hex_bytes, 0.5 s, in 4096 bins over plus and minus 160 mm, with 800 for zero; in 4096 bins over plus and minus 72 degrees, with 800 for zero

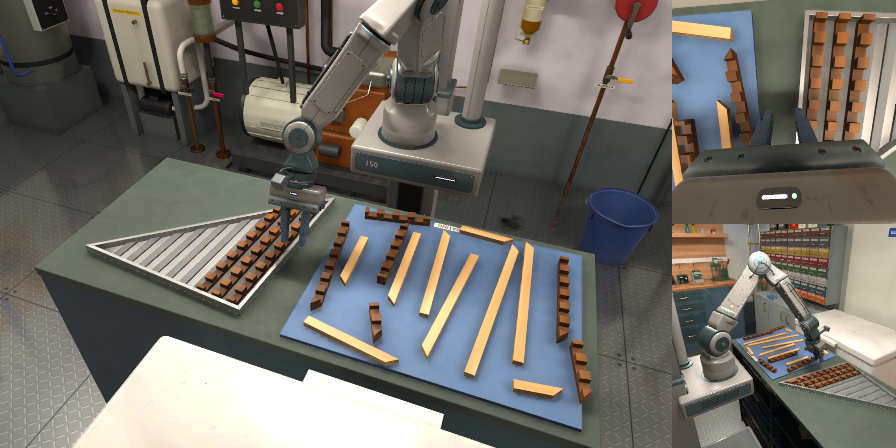R -88 710 819, -11 94 -33, -95 1 32, 30. Base. Camera 791, 0 63 77, 100 0 0

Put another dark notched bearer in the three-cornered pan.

7B9491885831919792BA0800800800
